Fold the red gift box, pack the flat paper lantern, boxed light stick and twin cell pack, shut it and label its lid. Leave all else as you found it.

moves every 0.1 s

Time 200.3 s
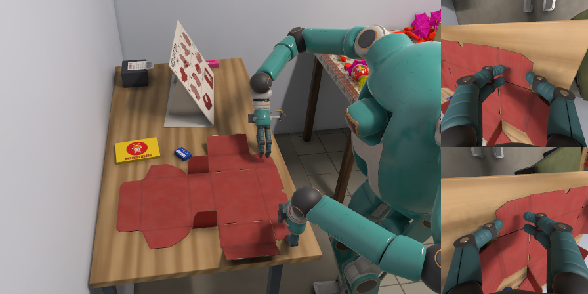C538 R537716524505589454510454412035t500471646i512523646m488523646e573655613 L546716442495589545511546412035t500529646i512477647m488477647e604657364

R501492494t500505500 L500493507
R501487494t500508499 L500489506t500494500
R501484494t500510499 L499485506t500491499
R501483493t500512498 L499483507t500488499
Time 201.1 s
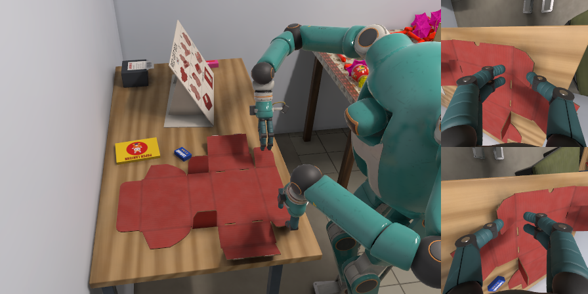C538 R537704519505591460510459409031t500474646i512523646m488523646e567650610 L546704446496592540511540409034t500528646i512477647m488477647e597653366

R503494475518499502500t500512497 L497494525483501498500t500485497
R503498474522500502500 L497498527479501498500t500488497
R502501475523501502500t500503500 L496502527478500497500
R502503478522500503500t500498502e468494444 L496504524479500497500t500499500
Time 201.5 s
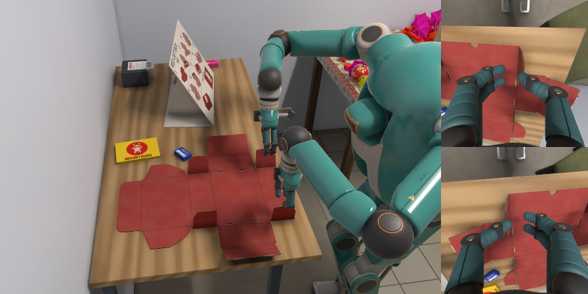C538 R539702510502599490512490401018t500487642i512523646m488523646e551649589 L545701455500599510512510401018t500512642i512477647m488477647e577650382

R502505480518500503500t500494503 L497506520482500498500t500504502
R502507482512500502500t500491503 L497508517487500499500t500508503
R501510485503500501500t500489504 L498510515497500500500t500510504
R501513487494500499500t500489504 L498513512506500501500t500513505
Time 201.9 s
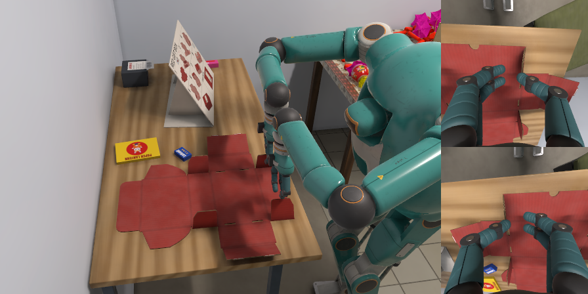C538 R540703503499600508512508401020t500485642i512523646m488523646e544648573 L544703463501600493512492401018t500512641i512477647m488477647e567650397

R500516490486500498500t500487504 L498516509513500501500t500515505
R500519494482500497500t500484505 L499519506518500502500t500518506
R499521498480500497500t500480506 L499521502521500502500t500522507
R499522502480500497500t500476508 L500522498520500502500t500526508
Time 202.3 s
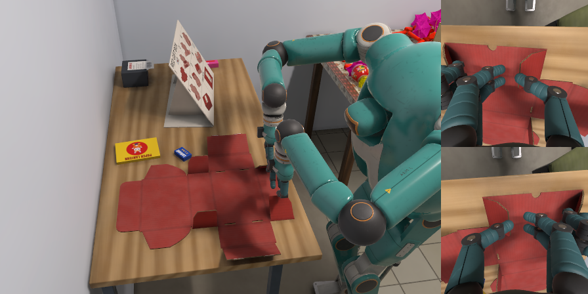C538 R540707497503598482512482402015t500491640i512523646m488523646e549654581 L543707469498598518511518402014t500508639i512477647m488477647e573657390

R499521506482501498500t500471508 L501522494518499501500t500530509
R499513501483500499500t500490502 L500513499517500502500t500512502e527512478
R500510501487500499500t500499500 L501510499513500502500t500503500
R500508501491500499500t500503500 L501509499509500501500t500499500
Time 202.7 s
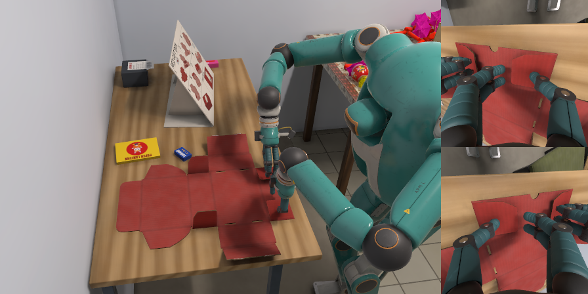C538 R540714498505592460511460409040t500466648i512523646m488523646e558661593 L543713468495592540511540409041t500535647i512477647m488477647e584663380

R500506500495500499500t500505499 Lt500497500
Rt500506499 L500508502t500495500
Rt500507499 Lt500494500
Rt500506499 Lt500494500
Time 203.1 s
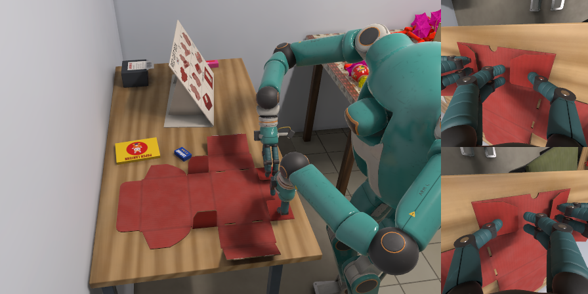C538 R540714498505590457511457410034t500472646i512523646m488523646e559662594 L543714467495591542511542410037t500531647i512477647m488477647e586663379

Rt500505500 L500505504503500500500t500500499i500494500m500494500
R501500500 L501495503504500500500t500511499i500485500m500485500
R501495501498500499500 L501482499504500500500t500524499i500478500m500478500
R502490503t500501500 L497467490504497499500t500532498i500476500m500476500
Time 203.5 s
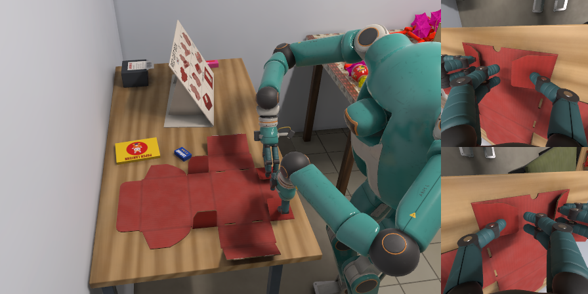C538 R540714498506590456510455411029t500477646i512523646m488523646e559662595 L543711467495589545511545411058t500539646i512464647m488464647e586662378

R503488504501500500500 L495461484504494497500t500523498
R503489505506500501500 L489468481504487493500t500506499
R502491507511500501500t500499500 L483479483505481490500t500496501
R502494508514500501500 L480491492505478488500
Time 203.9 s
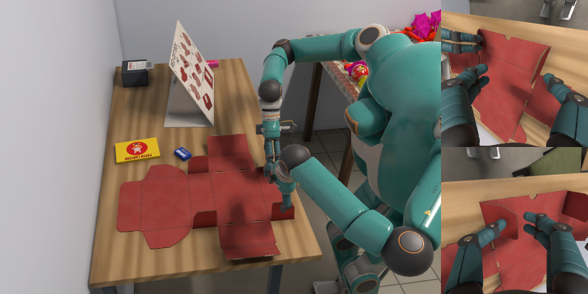C538 R541709501505593463511463408028t500477646i512523646m488523646e557658595 L539697460494587549531549418092t500557645i512448647m488448647e589655373

R502495509514500502500 L481498502504476486500t500497501
R502498510513500502500 L483503509504476486500
R502500512512500501500 L483505512504476487500
R502501513511500501500 L483506514504476487500
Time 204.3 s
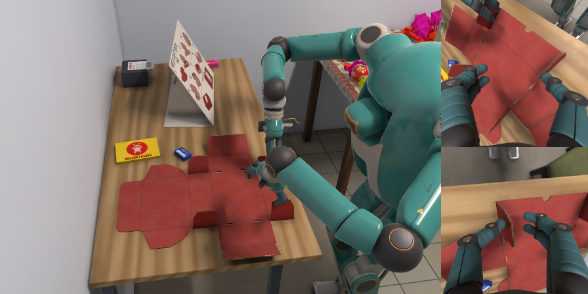C538 R542708506502598482512482402029t500476646i512523646m488523646e553653590 L531697462494585553567543439090t500555645i512447647m488447647e585657377

R501501513511500501500 L483506514504476486500
R501502512511500501500 L483506513504476486500
R501502511510500501500 L483506513504475487500e491504512
R501501507506500500500 L484508516504476487500e490505513
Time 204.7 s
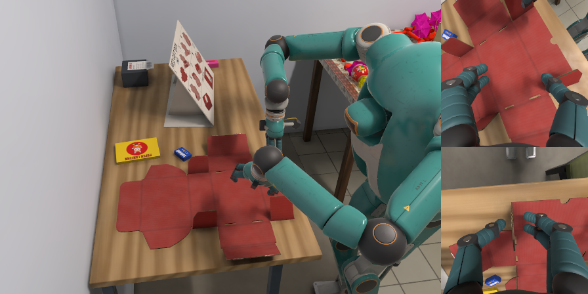C538 R542708512500600498512498401029t500476646i512523646m488523646e551651587 L523699468492583556591528471090t500555646i512447647m488447647e580660383

L484511521504477487500e488508518
L484517529503479488500e486512525
L484521535502481490500e486512530
L488526531502485492500
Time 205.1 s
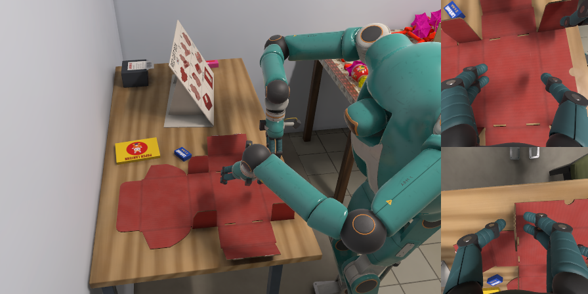C538 R542708513500600500512500401029t500476646i512523646m488523646e550651587 L516706481490582557599510503090t500554646i512447647m488447647e574664394

L492527522501490495500
R500501500 L497525511
L500520503
L501515499
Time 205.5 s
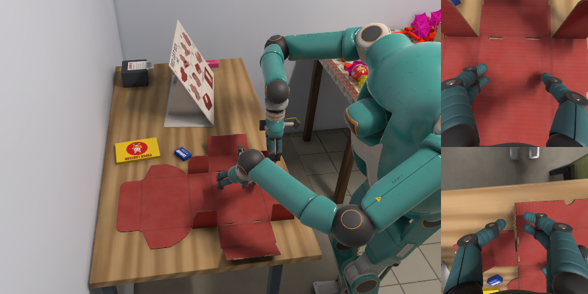C538 R542708513501600500512500401029t500476646i512523646m488523646e550651587 L514716487489582557599505512090t500554646i512447647m488447647e573669400

L500510499
L500509500
L500511500m500499500
L501511500t500499500
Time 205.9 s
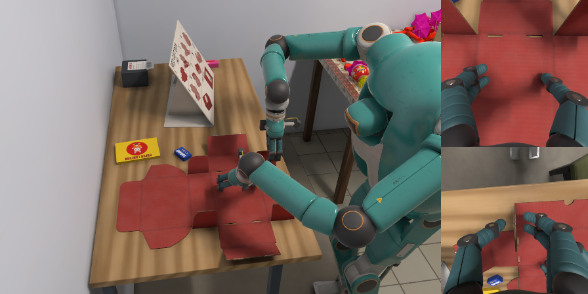C538 R543708513500600500512500401029t500476646i512523646m488523646e551651587 L513717487488581557599506512090t500555645i512447647m488448647e573670401

Lm500498500
Lt500498500m500498500
L501511499t500498501
Lm500498501
hold
Lm500498501
R497500500 Lt500498501
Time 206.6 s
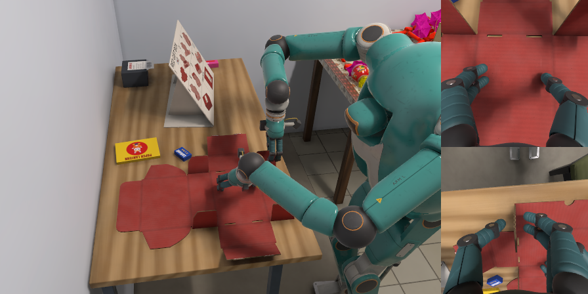C538 R543709513501600500512500401029t500476646i512523646m488523646e550651587 L514717487488581557599506512090t500555645i512447647m488448646e573670401

Lm500497501
hold
R499499500
hold
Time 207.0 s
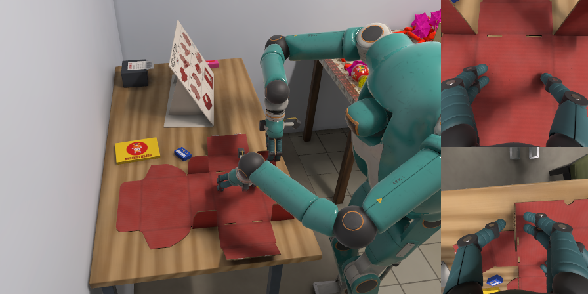C538 R542708513501600500512500401029t500476646i512523646m488523646e550651587 L514717487488581557599506512090t500554646i512447647m488448647e573670401

R499500501500500502500t500505500i500495500m500495500
R499500500499500504500
R500500500499500505500t500505500
R501500500499500506500t500505500i500495500m500495500 Lt500498501m500496500
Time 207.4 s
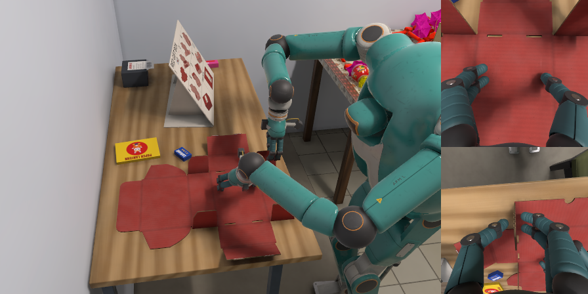C538 R543708513494600499512500401019t500482646i512518646m488518646e551651588 L514717487488581557599506512090t500554646i512447647m488448647e573670401

R500500500499500506500t500505500
R500500500500500506500t500505500i500495500m500495500
R500500500500500505500t500505500i500495500m500495500 Lt500498500
R499500500t500505500i500495500m500495500
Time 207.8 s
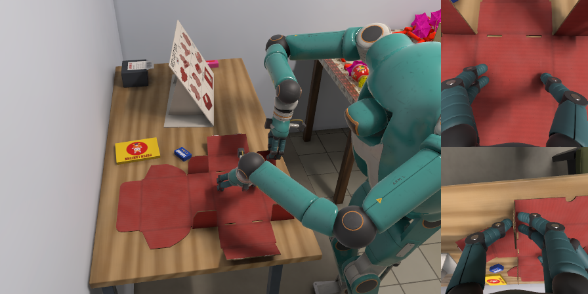C538 R543708513486599498512500401007t500488646i512512647m488513647e551651588 L514717487489581557599506512090t500554646i512447647m488447647e573670401

Rt500505500i500495500m500495500 Lm500496500
Rt500505500i500495500m500495500
Rt500505500i500495500m500495500
Rt500501500i500499500m500499500
R496499500t500506497i500496498m500496498 Lm500496500
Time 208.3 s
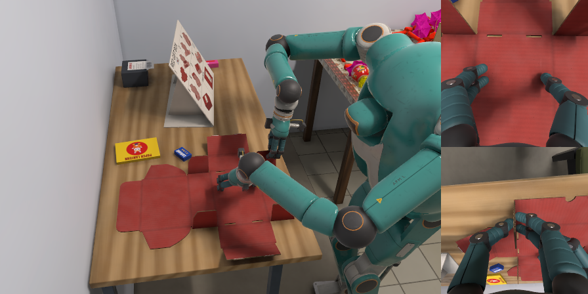C538 R543708513486599498512500401000t500491647i512509647m488509647e551651588 L514717487488581557599506512090t500554645i512447647m488447646e573670401

R493496499t500512493i500491495m500491495
R488493499500501498500t500515491i500489494m500488494 Lt500498501
R484492499501500493500t500514492i500489495
R479492498502500489500t500514493
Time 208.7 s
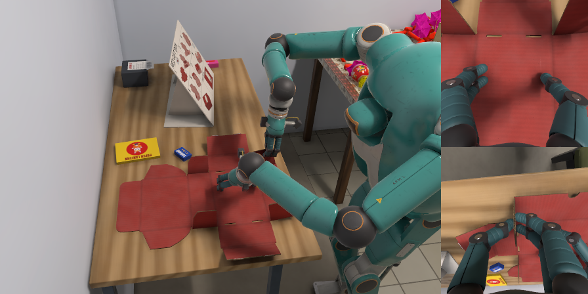C538 R539706512491600499512500401000t500493645i512508646m488508647e550649587 L514717487489581558599505512090t500554646i512447647m488445646e573670401

R475493497502500485500 L500511499499500500500
R473495497502500482500 L501511499
R472498497502500480500 Lm500502501
R471503497502501480500 Lt500502500m500504501
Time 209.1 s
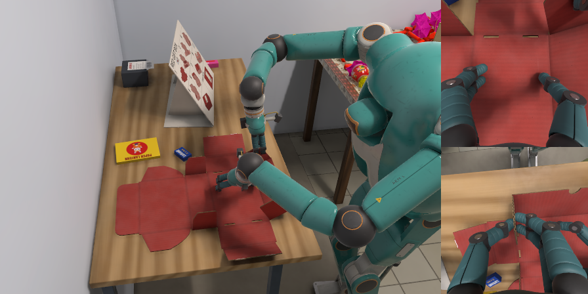C538 R530703511518598502512500401000t500493645i512507645m488508647e546648579 L513717487489581558599505513089t500551646i512447647m488442646e573670401

R472508497503501481500 Lt500502500m500502501
R476511498502500486500 Lt500498500i500503500m500505501
R480515499 Lt500495500i500505500m500508501
R484516500 Lt500494500i500506500m500509501
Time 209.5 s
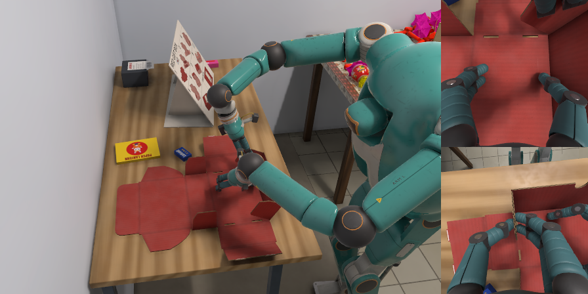C538 R520705510538592504511499401000t500493645i512507645m488509647e543649567 L513717487489581558599505513088t500550645i512450647m488441646e573670401

R488516500501500501500
R493514500 Lt500497501i500501500m500508501
R497511501 Lt500499501i500498500m500507501
Ri500490497m500487494 Lt500500501i500497500m500506501
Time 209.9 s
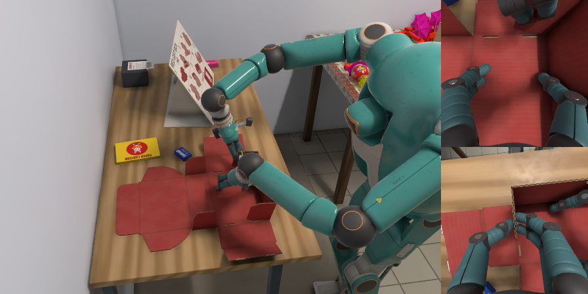C538 R517707509538592504511499401000t500494644i512508645m488509646e543649564 L513717487489581558599505512085t500550646i512453647m488442646e573670401

Lt500501500i500497500
Lt500502500i500497500m500505501
Rt500507497i500495498m500493497 Lm500504501
R502507501t500499500i500499500m500499500 Lt500502500
R503506501t500498500i500501500m500501500
